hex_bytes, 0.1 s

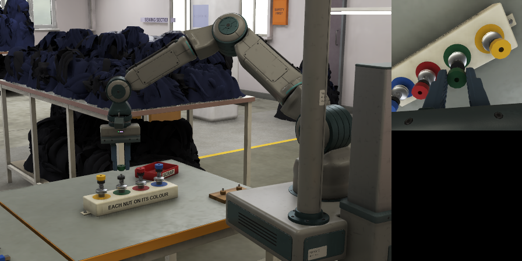R -217 432 1557, 0 100 1, -98 0 -20, 24. Base. Camera 1373, 0 21 98, 100 0 0

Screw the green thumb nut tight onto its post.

7FE7FF7FB80A80256AFF4800800800
